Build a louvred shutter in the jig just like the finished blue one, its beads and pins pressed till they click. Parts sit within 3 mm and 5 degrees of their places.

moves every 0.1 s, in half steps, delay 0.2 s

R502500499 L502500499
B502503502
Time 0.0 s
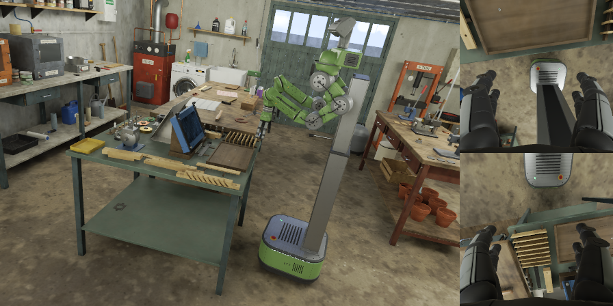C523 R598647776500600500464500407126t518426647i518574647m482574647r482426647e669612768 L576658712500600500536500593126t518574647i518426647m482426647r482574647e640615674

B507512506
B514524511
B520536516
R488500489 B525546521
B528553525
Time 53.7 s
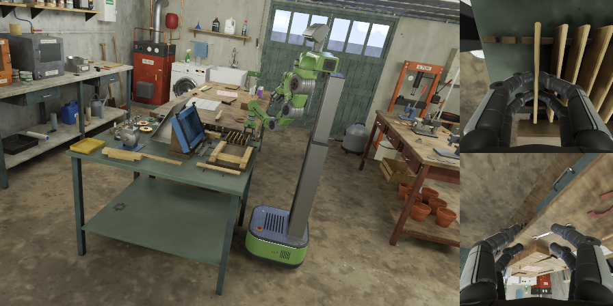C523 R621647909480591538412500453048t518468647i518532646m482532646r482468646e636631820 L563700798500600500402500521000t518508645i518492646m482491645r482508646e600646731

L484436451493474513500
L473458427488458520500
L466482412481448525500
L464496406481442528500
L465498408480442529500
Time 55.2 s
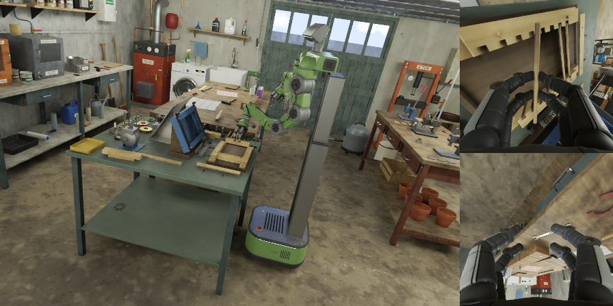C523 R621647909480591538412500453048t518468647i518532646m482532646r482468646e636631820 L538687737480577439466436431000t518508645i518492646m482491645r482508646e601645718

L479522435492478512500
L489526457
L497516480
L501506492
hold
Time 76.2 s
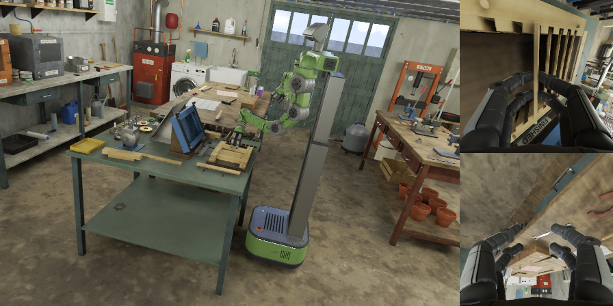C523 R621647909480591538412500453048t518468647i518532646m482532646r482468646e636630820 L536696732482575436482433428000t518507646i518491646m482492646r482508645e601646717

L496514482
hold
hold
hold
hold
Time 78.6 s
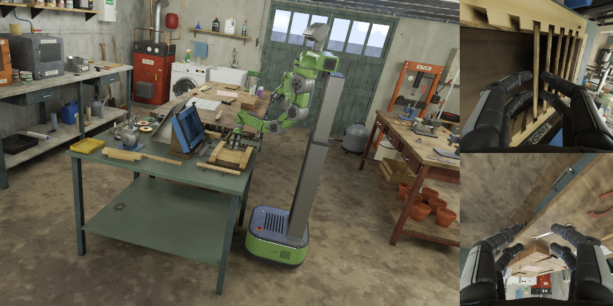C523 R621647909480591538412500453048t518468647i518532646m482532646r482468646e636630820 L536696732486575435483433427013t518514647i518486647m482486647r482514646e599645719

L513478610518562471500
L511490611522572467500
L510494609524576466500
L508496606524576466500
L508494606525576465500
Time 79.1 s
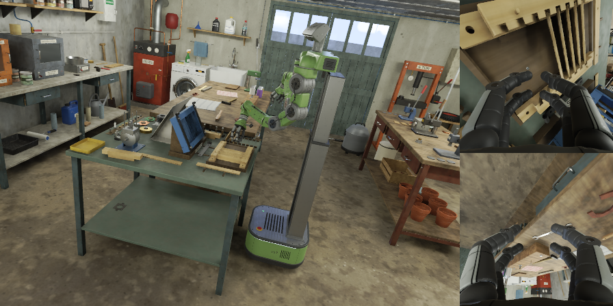C523 R621647909480591538412500453048t518468647i518532646m482532646r482468646e636630820 L538690760477587456436453439013t518514647i518486647m482486647r482514646e598642726

L508494606525576465500
L506494607525578465500
L506500607524574466500
L505506606524568469500
L505518580520552477500
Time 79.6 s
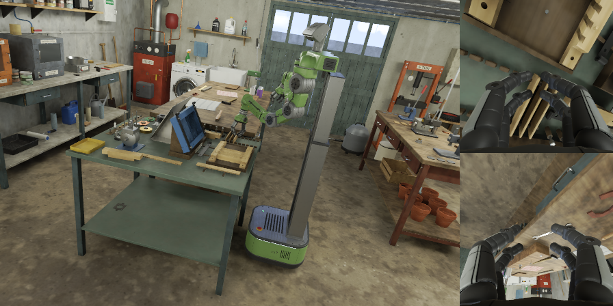C523 R621647909480591538412500453048t518468647i518532646m482532646r482468646e636630820 L540690789488599488401487492013t518514647i518486647m482486647r482514646e591637736

L501532540511526488500
L501532507505508496500
L502516496
L502504496
hold
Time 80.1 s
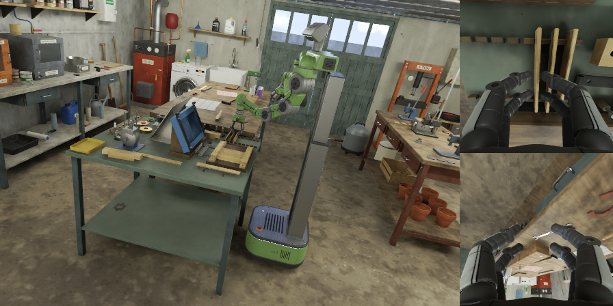C523 R621647909480591538412500453048t518468647i518532646m482532646r482468646e636630820 L541695804500600499402501521013t518514647i518486647m482486647r482514646e586634742

hold
hold
hold
L500510497503500500500
L499520498
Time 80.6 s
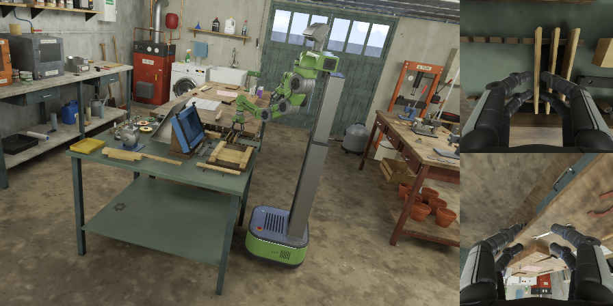C523 R621647909480591538412500453048t518468647i518532646m482532646r482468646e636630820 L541696803500600499402500521013t518514647i518486647m482486647r482514646e586634741

L500524497
L502518499
L506514498
L509508498
L508504497
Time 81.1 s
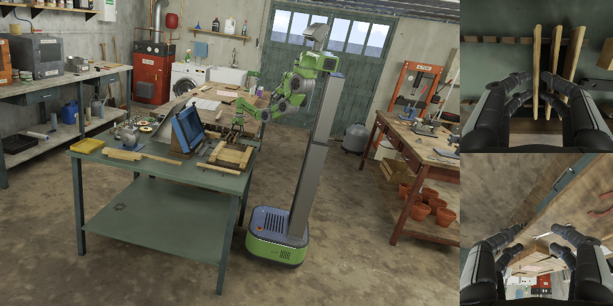C523 R621647909480591538412500453048t518468647i518532646m482532646r482468646e636630820 L540701803500600500402500521013t518514647i518486647m482486647r482514646e586635741

Lr500501501
hold
hold
hold
Lr500501500
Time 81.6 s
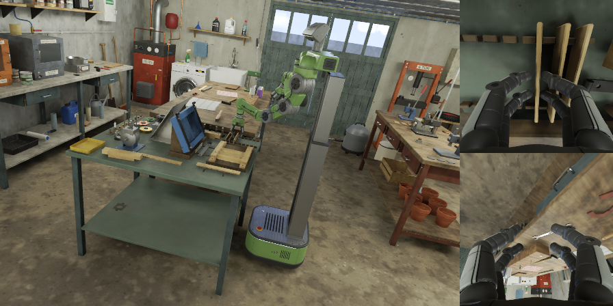C523 R621647909480591538412500453048t518468647i518532646m482532646r482468646e636630820 L541702803500600501402500521013t518514647i518486647m482486647r482514647e587636741

hold
L500500497t500495500i500505500m500505500r500495500
L499500498
Lt500495500i500505500m500506500r500495500
L499498498i500506500m500503500r500495500
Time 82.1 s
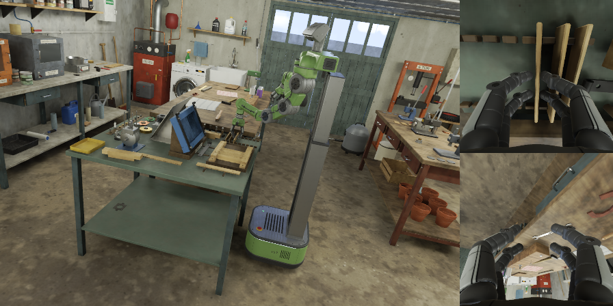C523 R621647909480591538412500453048t518468647i518532646m482532646r482468646e636630820 L541702803500600501402500521008t518512647i518488647m482488647r482512647e587636741

Lt500495498i500508497m500508497r500493497
Lt500484492i500522488m500523487r500477488
Lt500475485i500535476m500536476r500465476
L502494499t500473483i500537473m500538473r500462473
L502482499
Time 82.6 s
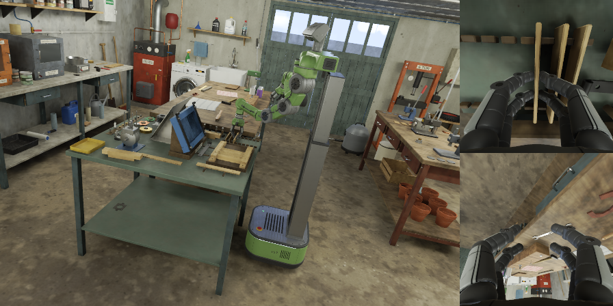C523 R621647909480591538412500453048t518468647i518532646m482532646r482468646e636630820 L541702803500600501402500521001t518509646i518492646m482492646r482508646e587636741

L502464499i500536474r500463474
L501446489498494504500
L502434473495480509500
L501442453490466516500
L502466438485454522500
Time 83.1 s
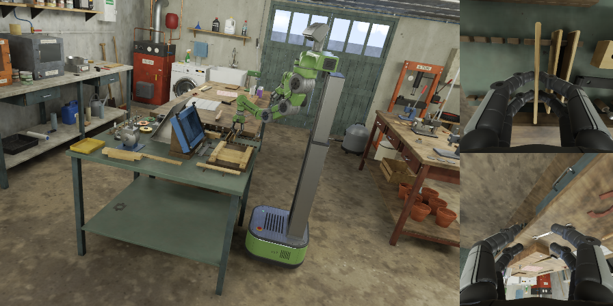C523 R621647909480591538412500453048t518468647i518532646m482532646r482468646e636630820 L541692801497600499401497515000t518508646i518492646m482492646r482508646e588635739

L502488432481446525500
L501498433480444526500
L499498434480442529500
L501500433480442529500
L499498434481442528500
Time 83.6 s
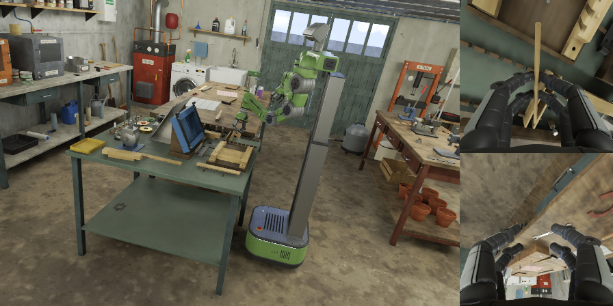C523 R621647909480591538412500453048t518468647i518532646m482532646r482468646e636630820 L540687784480596479407475472000t518508646i518492646m482492646r482508646e595639734

L499500434481442528500
L499500434481442528500
L499498434481444528500
L497498431480442526500
L497500428478442527500
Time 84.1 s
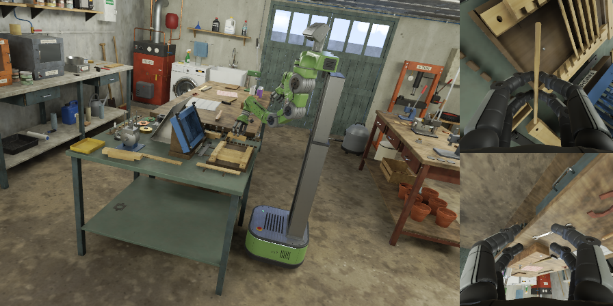C523 R621647909480591538412500453048t518468647i518532646m482532646r482468646e636630820 L540687767475585453441448438000t518508646i518492646m482492646r482508646e597639732

L497504428481446528500
L496512427485454522500
L493518434488466517500
L495524448493482508500
L496522470
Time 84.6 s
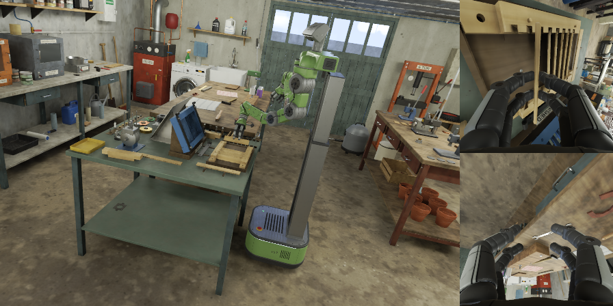C523 R621647909480591538412500453048t518468647i518532646m482532646r482468646e636630820 L539688751484573433480431430000t518508646i518492646m482492646r482508646e595637731

L499512486
hold
L502498499
hold
hold
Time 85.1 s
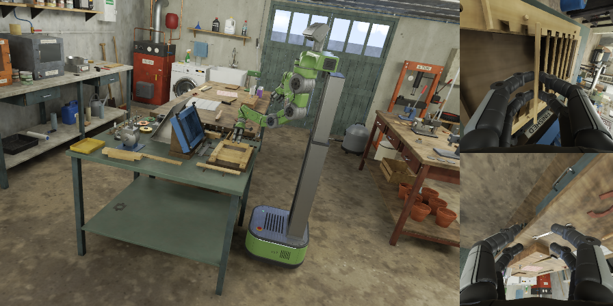C523 R621647909480591538412500453048t518468647i518532646m482532646r482468646e636630820 L538692745485571431485430431000t518508646i518492646m482492646r482508646e595639728

hold
L501502492505506506500
L500506484509510511500e526522469
L504512479506508508500e523518471
L502514480
L501518482499498498500
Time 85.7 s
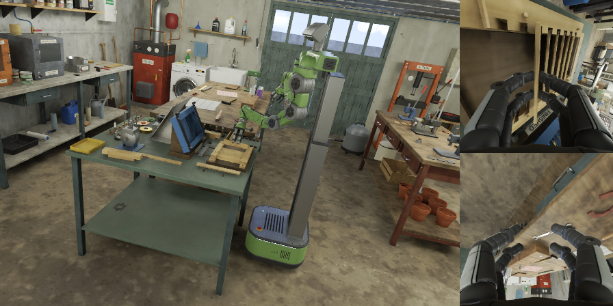C523 R621647909480591538412500453048t518468647i518532646m482532646r482468646e636630820 L538693744479573434485431429000t518508646i518492646m482492646r482508646e599642723

L495518481498496497500
L494520479498494494500
L493520478501494494500
L494518479500496497500
L496514482500498497500
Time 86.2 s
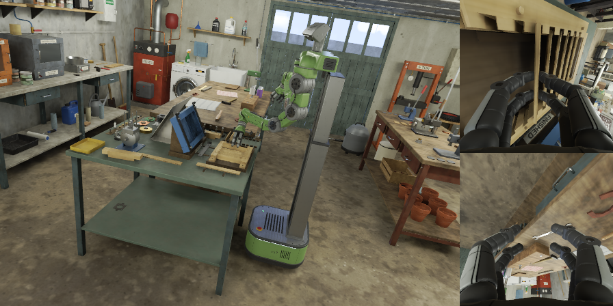C523 R621647909480591538412500453048t518468647i518532646m482532646r482468646e636630820 L537697739483572433485431429000t518508646i518492646m482492646r482508646e597644722

L500508490
hold
hold
hold
Lt500486493i500520489m500520489r500479489
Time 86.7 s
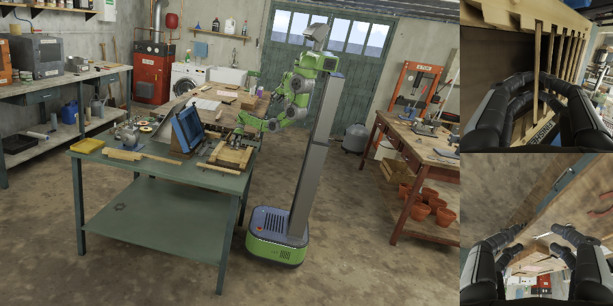C523 R621647909480591538412500453048t518468647i518532646m482532646r482468646e636630820 L536700736485573433485431429000t518508646i518492646m482492646r482508646e597645722

L502498499t500499500i500501500m500501500r500499500
Lt500501500i500499500m500499500r500501500
Lt500502500i500499500m500499500r500501500
Lt500502499i500499499m500499499r500501499
Lt500502499i500498499m500498499r500502499
Lr500502499
Lr500502500
Lt500501501i500498501m500498501r500502501
L500498500t500501501r500502501
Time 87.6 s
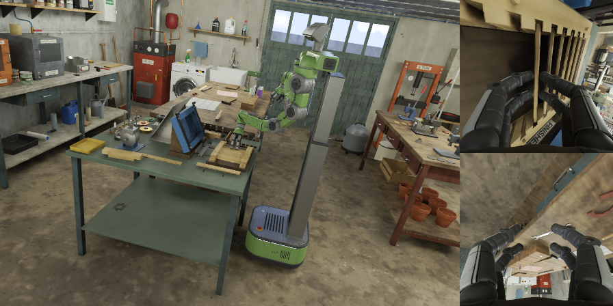C523 R621647909480591538412500453048t518468647i518532646m482532646r482468646e636630820 L536700737485573433485431429009t518512645i518487646m482487646r482512646e597645722

Lt500502501
L502498499i500499500
hold
L502496499
L503488508
L507474522
L509462547502510496500
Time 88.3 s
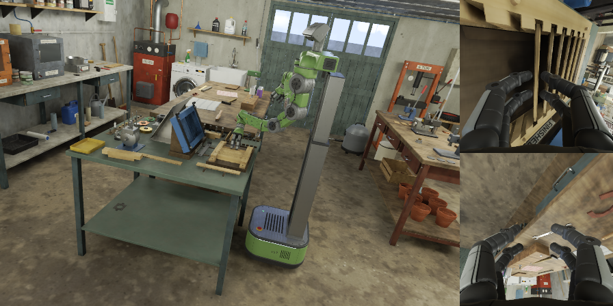C523 R621647909480591538412500453048t518468647i518532646m482532646r482468646e636630820 L536699737485573433485431429013t518514647i518486646m482486647r482514647e597644722

L507456576508526488500
L503464594514546479500
L498478601519562469500
L496490598521572465500
L495494596523576464500
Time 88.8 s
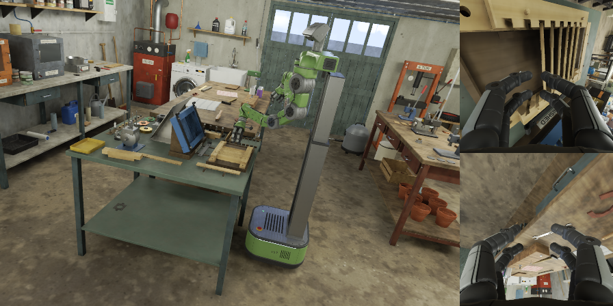C523 R621647909480591538412500453048t518468647i518532646m482532646r482468646e636630820 L537691755478579442461439431013t518514647i518486646m482486647r482514647e596640729

L493494595524576463500
L492494593524576463500
L492492593525576465500
L492494596525576465500
L490498597525572465500
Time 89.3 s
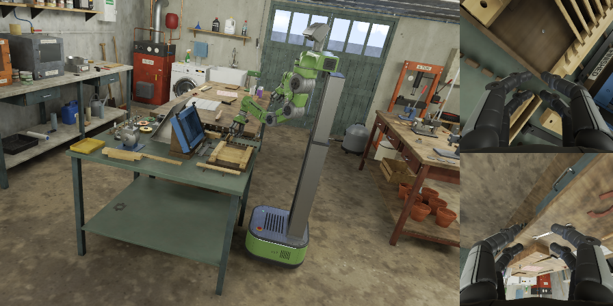C523 R621647909480591538412500453048t518468647i518532646m482532646r482468646e636630820 L535690781479595475410472467013t518514647i518486646m482486647r482514647e592637735

L489506596524570466500
L492518573520554474500
L496532537513528487500
L501532507
L502516496
